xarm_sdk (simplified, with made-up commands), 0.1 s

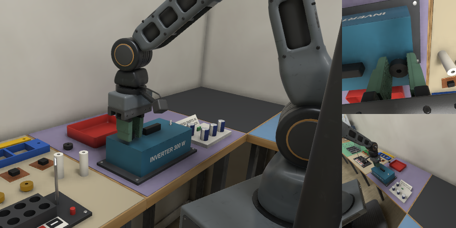R 387 195 97, 1 0 -100, -32 95 0, 24. Base. Camera -208 537 378, 75 -58 -32, -59 -80 7
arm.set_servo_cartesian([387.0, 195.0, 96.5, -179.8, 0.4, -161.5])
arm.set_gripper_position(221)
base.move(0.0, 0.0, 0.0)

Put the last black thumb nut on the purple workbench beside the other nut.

arm.set_servo_cartesian([387.7, 195.9, 102.4, -179.8, 0.4, -162.6])
arm.set_gripper_position(127)
